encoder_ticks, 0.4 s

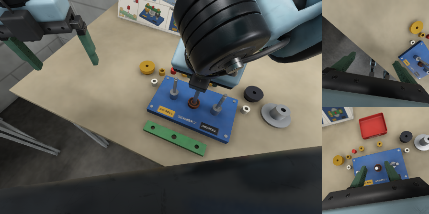R joints 144 28 -97 132 -95 101 133, 422 -137 141, 43 -27 -86, -54 -84 0, 52. L joints 140 39 -88 108 -72 98 -110, 469 164 185, 0 0 -100, 0 -100 0, 110. Torso joints 341. Camera 202 -8 404, 50 -6 -86, -13 -99 0
3682,2372,945,3548,966,3200,3558,52,3639,2494,1045,3272,1225,3167,796,110,341

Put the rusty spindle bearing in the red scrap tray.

3632,2365,902,3564,897,3185,3590,52,3639,2494,1045,3272,1225,3167,796,110,341
